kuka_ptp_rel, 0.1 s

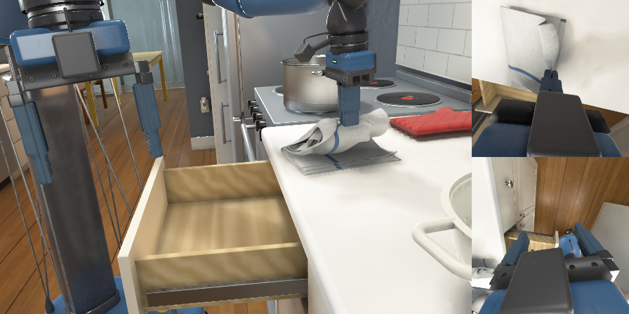R joints 6 45 66 0 -104 20, 697 -282 1081, 12 -1 -99, -43 -90 -4, 94. L joints -2 53 36 -2 -88 54, 717 201 1005, 3 4 -100, 79 -61 0, 2. Torso joints 791. Camera 1048 -461 1206, -64 68 -35, 74 67 -7

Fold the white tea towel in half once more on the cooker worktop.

L: PTP_REL {A1 0.12, A2 -0.25, A3 -1.07, A4 0.45, A5 2.37, A6 -0.06}
L: GRIP(0.3)
